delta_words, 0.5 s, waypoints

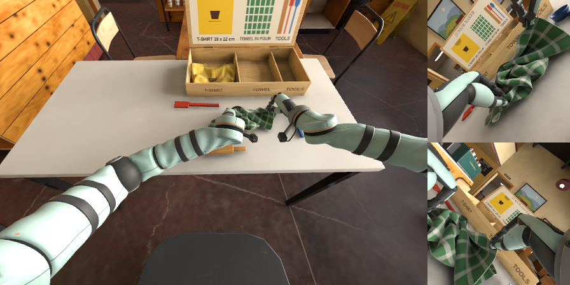R 200 427 415, -20 82 53, -29 -57 77, 0, tips 12 33 106, 16 40 105, 4 39 106. L 57 485 383, 1 97 24, -4 24 -97, 0, tips 13 -33 106, 17 -44 106, 3 -42 107. Base. Head 0 46. Camera 1280, 0 85 53, 100 0 0

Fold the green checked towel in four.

R right 2 up 11 cw 1t502519493i500489495m500493497 L left 5 up 28 away 3 tipaway 0t502480493i500510496m501507496 B500500500
